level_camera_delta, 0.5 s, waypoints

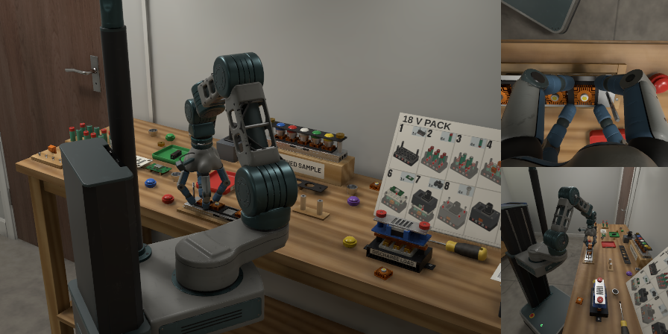R -134 830 1687, 1 100 0, -20 0 98, 49, tips 0 -34 157, 33 0 157, 0 34 158, -33 0 157. Base. Camera 875, 0 40 92, 100 0 0

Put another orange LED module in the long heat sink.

R508475495500501501510t500494501i506500500m500505500r491500501 B500500500
